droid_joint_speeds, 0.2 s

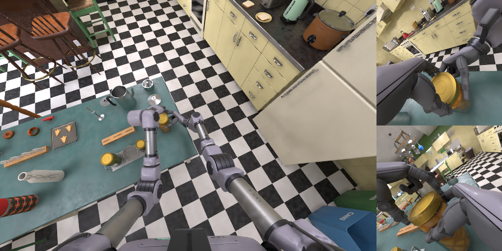R joints 33 -16 36 75 -49 -25, 556 144 127, -21 93 -29, 97 22 0, 84, tips 15 -4 125, 25 97 127, 5 94 126, -12 43 56, -28 40 51. L joints 15 -10 95 7 -77 -29, 551 157 172, 1 0 -100, -88 48 0, 80, tips 15 0 125, 25 -96 125, 5 -95 125, -11 -40 65, -27 -38 59. Torso joints 661. Base. Camera 216 -2 888, 37 -1 -93, -3 -100 0

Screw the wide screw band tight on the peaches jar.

[0.02, 0.00, -0.03, 0.01, 0.00, -0.01, 0.28, 0.000, 0.000, 0.000, 0.000, 0.000, 0.000, 0.000, 0.000, 0.000, 0.000, 0.000, 0.000, 0.000, 0.000, 0.000, 0.39, 0.45, -0.35, 1.29, -0.68, -1.44, 0.34, 0.014, -0.148, -0.044, -0.005, 0.075, -0.005, 0.000, 0.081, -0.020, 0.000, 0.000, -0.010, 0.001, 0.000, -0.014, 0.000, 0.000, 0.000, 0.00]
